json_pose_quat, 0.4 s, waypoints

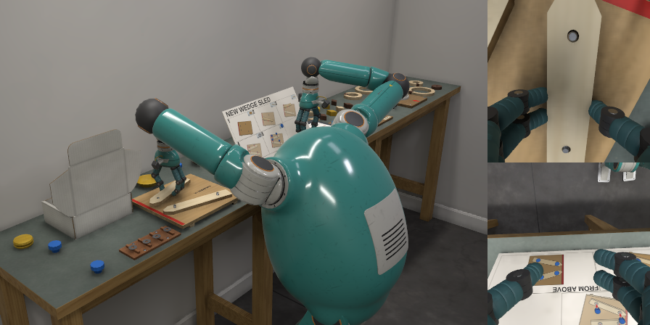R 318 -398 168, 0 0 -100, 0 100 0, 49, tips 0 -34 146, 12 32 147, -12 32 147. L 543 97 44, 0 0 -100, 97 24 0, 36, tips 0 27 145, 12 -26 146, -12 -26 146. Base. Camera -727 1209 865, 59 -70 -40, -76 -64 0
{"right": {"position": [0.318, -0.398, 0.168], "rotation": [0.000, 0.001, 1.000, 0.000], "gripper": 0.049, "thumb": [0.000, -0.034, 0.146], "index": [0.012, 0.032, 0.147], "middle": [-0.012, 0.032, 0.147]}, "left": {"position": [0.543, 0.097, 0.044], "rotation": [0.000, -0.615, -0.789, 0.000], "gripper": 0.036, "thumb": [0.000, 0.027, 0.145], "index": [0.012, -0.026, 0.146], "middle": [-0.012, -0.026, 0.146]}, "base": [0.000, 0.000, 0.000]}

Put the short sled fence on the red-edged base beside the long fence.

{"right": {"position": [0.319, -0.398, 0.168], "gripper": 0.048, "thumb": [0.000, -0.033, 0.146], "index": [0.012, 0.033, 0.147], "middle": [-0.012, 0.033, 0.147]}, "left": {"position": [0.543, 0.097, 0.037], "rotation": [0.002, -0.615, -0.789, -0.001], "gripper": 0.022, "thumb": [0.000, 0.006, 0.137], "index": [0.012, -0.009, 0.141], "middle": [-0.012, -0.008, 0.141]}, "base": [0.000, 0.000, 0.001]}
